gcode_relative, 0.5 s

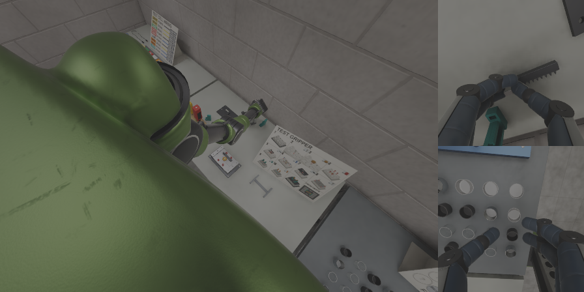R 250 -690 184, 0 0 -100, -99 -17 0, 30, tips 0 -24 146, 12 23 146, -12 23 146. L 670 363 31, -1 -7 -100, 56 83 -6, 0, tips 0 9 144, 12 0 143, -12 -12 147. Base. Camera 75 45 930, 28 33 -90, 75 -66 0

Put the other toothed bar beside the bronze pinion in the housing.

T1 G91 G1 X0.0 Y0.0 Z0.0 A0.0 B0.0 C0.0 S30.5
T2 G91 G1 X-1.5 Y-0.8 Z13.8
